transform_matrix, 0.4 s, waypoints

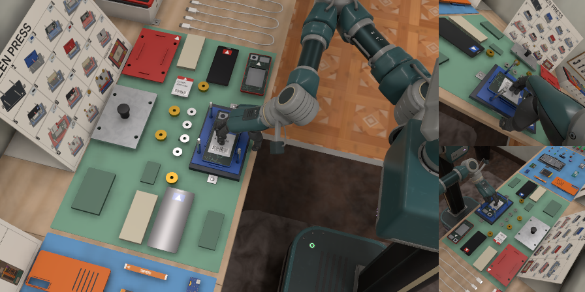R 434 -85 35, 5 1 -100, 100 0 5, 67, tips 15 5 125, 24 87 125, 6 87 124, -10 40 66, -22 39 59. Base. Camera 351 498 1051, 11 -48 -87, -97 -26 2
matrix: 0.000 0.999 0.047 0.434 1.000 0.000 0.005 -0.085 0.005 0.047 -0.999 0.035; gripper: 0.067; thumb: 0.015 0.005 0.125; index: 0.024 0.087 0.125; middle: 0.006 0.087 0.124; ring: -0.010 0.040 0.066; little: -0.022 0.039 0.059
base: 0.000 0.000 0.000

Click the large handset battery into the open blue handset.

matrix: -0.003 1.000 -0.001 0.431 1.000 0.003 -0.008 -0.086 -0.008 -0.001 -1.000 0.051; gripper: 0.070; thumb: 0.015 0.004 0.125; index: 0.024 0.089 0.125; middle: 0.007 0.091 0.127; little: -0.022 0.039 0.060
base: 0.000 0.001 0.000
